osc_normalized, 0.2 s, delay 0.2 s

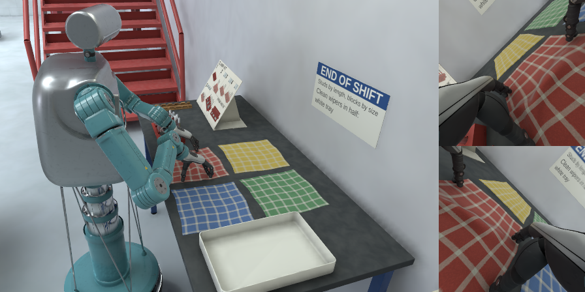R 403 -106 14, 2 0 -100, 100 2 2, 96, tips 15 -10 123, 21 104 125, 4 106 126. L 405 111 14, 2 0 -100, -100 -3 -2, 96, tips 15 13 123, 21 -106 124, 4 -106 125. Base. Camera 105 -1269 834, 28 83 -49, 95 -31 2

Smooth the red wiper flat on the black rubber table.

[0.000, 0.000, 0.000, 0.000, 0.000, 0.000, -1.00, 0.003, 0.011, -0.002, 0.000, 0.000, 0.000, 0.000, 0.000, 0.000, -0.003, 0.001, -0.001, 0.000, 0.000, 0.000, -1.00, 0.000, 0.000, 0.000, 0.000, 0.000, 0.000, 0.000, 0.000, 0.000, 0.000, 0.000, 0.000]
